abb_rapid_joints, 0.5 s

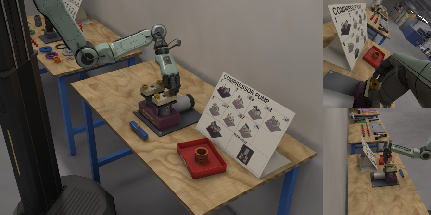R joints -37 17 89 -38 -102 79, 565 211 191, -1 0 -100, 61 -79 0, 35, tips 20 29 149, 31 83 150, 8 83 150, -13 49 79. Torso joints 829. Base. Camera 1029 -1315 1103, -27 80 -54, 95 31 -1
MoveAbsJ [-36.8,17.1,88.5,-37.9,-102.1,79.4], vmax, fine, tool0;
g_MoveTo 34.8;
Set_thumb [19.5,28.9,149.0];
Set_index [31.2,82.9,149.8];
Set_middle [8.0,82.6,149.7];
Set_ring [-13.4,48.7,79.0];
Set_torso [828.9];
Set_base [0.0,0.0,0.0];

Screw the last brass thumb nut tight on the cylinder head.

MoveAbsJ [-30.0,6.5,103.0,-22.4,-80.0,36.9], vmax, fine, tool0;
g_MoveTo 34.1;
Set_thumb [19.7,28.9,148.6];
Set_index [31.2,82.8,149.8];
Set_middle [8.0,82.1,149.7];
Set_ring [-13.3,48.7,79.3];
Set_base [0.2,-0.1,0.0];
